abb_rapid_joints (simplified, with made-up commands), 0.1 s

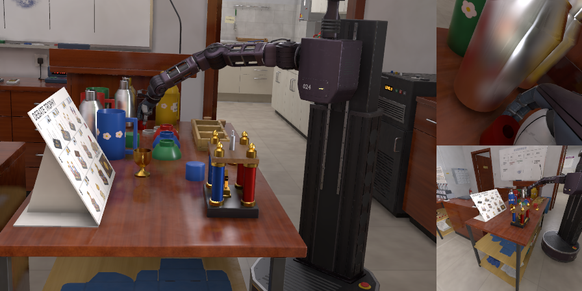R joints 83 78 -125 50 73 -48 101, 324 -723 793, 11 -4 -99, -30 -95 0, 33, tips 13 16 104, 20 61 105, 6 61 105, -8 34 51, -17 34 46. Torso joints 611. Base. Camera 1723 1049 1245, -71 -67 -23, -69 72 5
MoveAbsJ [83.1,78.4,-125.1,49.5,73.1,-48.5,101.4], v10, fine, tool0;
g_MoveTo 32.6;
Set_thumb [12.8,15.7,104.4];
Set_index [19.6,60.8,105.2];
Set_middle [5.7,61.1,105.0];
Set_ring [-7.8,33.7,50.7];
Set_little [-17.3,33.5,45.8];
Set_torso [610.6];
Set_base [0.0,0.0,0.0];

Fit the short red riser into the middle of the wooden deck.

MoveAbsJ [83.7,78.7,-124.9,49.8,72.7,-49.1,101.2], v30, fine, tool0;
g_MoveTo 17.9;
Set_thumb [12.9,27.9,102.4];
Set_index [19.2,55.4,104.3];
Set_middle [5.1,55.8,103.3];
Set_ring [-7.8,33.7,48.7];
Set_little [-17.3,33.5,43.8];
Set_base [0.0,0.2,0.0];
